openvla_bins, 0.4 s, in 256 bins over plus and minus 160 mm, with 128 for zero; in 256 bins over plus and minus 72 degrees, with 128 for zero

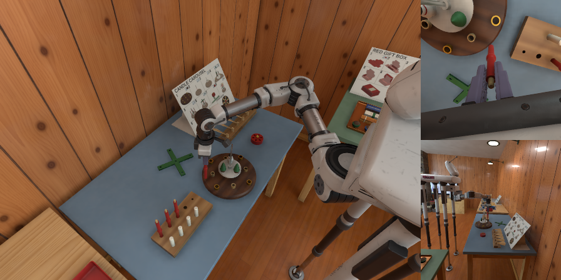R -19 84 1022, -1 70 72, -9 71 -69, 13. Base. Camera 990, 0 -70 -72

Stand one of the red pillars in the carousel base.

148 114 154 128 128 128 1 128 128 128
